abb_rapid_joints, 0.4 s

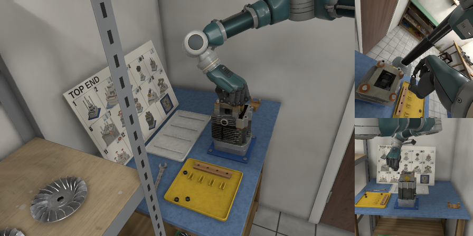R joints 92 41 -107 80 122 -104 -136, 474 -204 1021, -5 1 -100, -99 11 5, 2, tips 18 34 106, 18 58 108, 7 45 66, -10 41 59, -22 41 53. Torso joints 790. Base. Camera 308 440 1443, 41 -72 -57, -90 -43 -10
MoveAbsJ [91.9,40.9,-106.7,79.5,121.8,-104.1,-135.7], vmax, fine, tool0;
g_MoveTo 2.4;
Set_thumb [18.0,33.9,106.0];
Set_index [18.3,58.0,107.7];
Set_middle [6.7,44.5,66.0];
Set_ring [-9.6,41.3,59.3];
Set_little [-21.5,40.9,53.2];
Set_torso [790.1];
Set_base [0.0,0.0,0.0];

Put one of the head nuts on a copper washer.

MoveAbsJ [93.2,41.5,-106.8,81.1,119.9,-107.7,-139.0], vmax, fine, tool0;
g_MoveTo 0.0;
Set_thumb [17.9,36.4,104.6];
Set_index [18.5,55.8,106.4];
Set_middle [6.7,44.0,66.7];
Set_ring [-9.7,40.9,60.1];
Set_little [-21.1,40.5,53.5];
